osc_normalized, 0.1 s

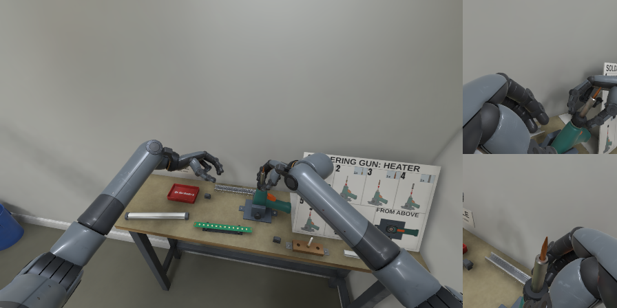R 647 -4 167, -12 45 -88, 97 26 0, 28, tips 17 25 123, 26 70 124, 6 69 124, -13 40 66. L 617 159 210, -23 -81 -54, -96 28 -1, 27, tips 17 -25 123, 25 -68 125, 6 -68 124, -13 -41 67. Base. Camera 134 15 708, 76 14 -63, 18 -98 0

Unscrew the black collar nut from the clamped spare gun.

[-0.001, 0.005, -0.002, 0.000, 0.001, -0.136, 0.29, 0.001, -0.007, 0.000, 0.000, 0.000, 0.000, 0.000, 0.000, 0.000, 0.000, 0.000, 0.000, 0.000, 0.000, 0.000, 0.000, 0.000, 0.000, 0.43, 0.000, 0.000, 0.000, 0.000, 0.000, 0.000, 0.000, 0.000, 0.000, 0.000, 0.000, 0.000, 0.000, 0.000, 0.000]
